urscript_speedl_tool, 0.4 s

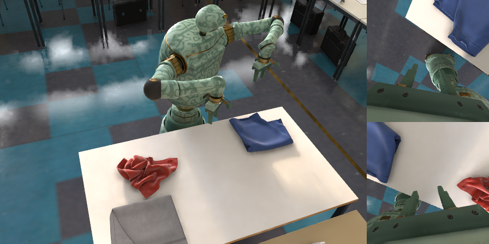R 191 1125 1180, 1 100 -1, -51 -1 -86, 49. L 486 1150 1558, -1 100 1, -78 0 -62, 50. Base. Camera 2150, 3 70 71, 100 -4 0

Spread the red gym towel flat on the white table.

speedl(in_tool([0.000, 0.001, 0.000, 0.00, 0.00, 0.00]), a=5) # right
rq_move(142) # right
speedl(in_tool([0.000, 0.000, 0.000, 0.00, 0.00, 0.00]), a=5) # left
rq_move(138) # left
set_base([-0.024, -0.264, -0.418])
